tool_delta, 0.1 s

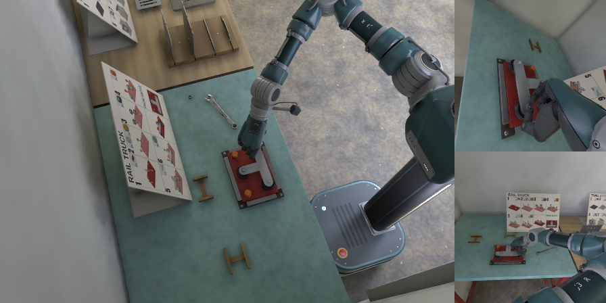R 89 1194 562, -1 100 1, -35 0 -94, 8, tips 18 30 106, 18 63 108, 6 43 74, -10 41 66, -21 39 59. Base. Camera 1245, 0 91 42, 100 0 0

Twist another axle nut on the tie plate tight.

R501500500500500473499t500500500i500500500m500500500r500500500l500500500 B500500500
